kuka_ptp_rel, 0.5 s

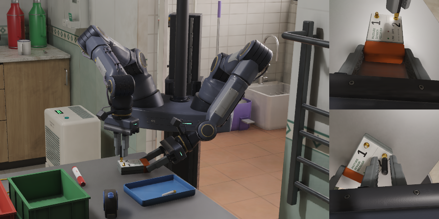R joints 2 64 29 61 -48 72 -121, 614 -102 882, 0 0 -100, -43 -90 0, 18. L joints 12 65 16 90 85 26 24, 593 -18 840, 40 -80 -44, -89 -45 0, 64. Torso joints 517. Camera 2257 308 1504, -95 -16 -27, -17 99 2

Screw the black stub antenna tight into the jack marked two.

R: PTP_REL {A1 0.54, A2 0.23, A3 1.07, A4 0.05, A5 -0.78, A6 0.26, A7 -9.04}
R: GRIP(8.8)
L: GRIP(54.5)
